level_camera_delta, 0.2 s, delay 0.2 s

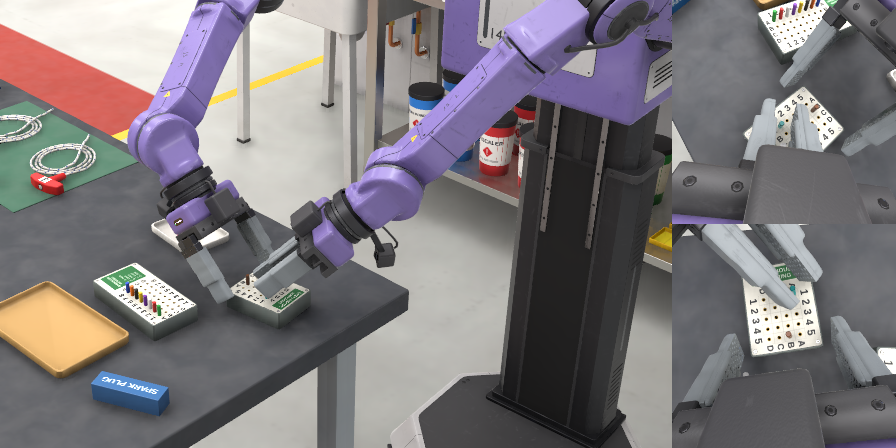R -111 819 1248, 52 77 -37, -58 0 -81, 87. L -80 798 1208, -76 64 -7, -10 0 100, 18. Camera 1702, 1 51 86, 100 -1 0

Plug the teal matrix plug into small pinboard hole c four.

R503507497500500500500 L499506500
